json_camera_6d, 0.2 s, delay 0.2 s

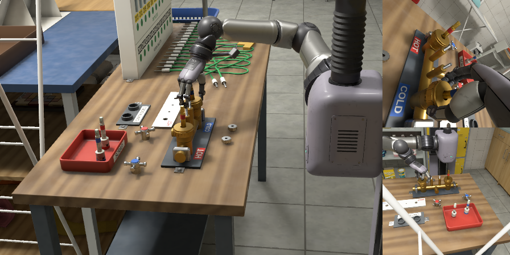R 7 -72 1516, 5 90 44, -65 37 -67, 46, tips 13 10 104, 20 68 105, 5 69 105, -9 37 47. Base. Camera 1495, -6 -89 -44
{"arm": {"position": [0.007, -0.072, 1.516], "rotation": [0.762, 0.252, -0.597, -0.646, 0.366, -0.670], "gripper": 0.046, "thumb": [0.013, 0.010, 0.104], "index": [0.020, 0.068, 0.105], "middle": [0.005, 0.069, 0.105], "ring": [-0.009, 0.037, 0.047]}, "base": [0.000, 0.000, 0.000]}

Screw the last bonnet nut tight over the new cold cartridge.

{"arm": {"position": [0.005, -0.093, 1.506], "rotation": [0.762, 0.248, -0.598, -0.645, 0.370, -0.669], "gripper": 0.030, "thumb": [0.012, 0.027, 0.102], "index": [0.019, 0.062, 0.105], "middle": [0.006, 0.058, 0.103], "ring": [-0.009, 0.037, 0.047]}, "base": [0.000, 0.000, 0.000]}
